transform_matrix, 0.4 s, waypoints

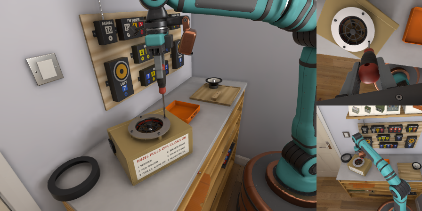R 618 339 1141, 0 0 -100, 22 -97 0, 30. Camera 377 824 1301, 43 -78 -46, -90 -43 -10
matrix: 0.975 0.223 -0.002 0.618 0.223 -0.975 -0.002 0.339 -0.002 0.002 -1.000 1.141; gripper: 0.030

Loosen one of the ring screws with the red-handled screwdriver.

matrix: 0.833 -0.554 -0.005 0.618 -0.554 -0.833 -0.003 0.340 -0.002 0.005 -1.000 1.146; gripper: 0.021
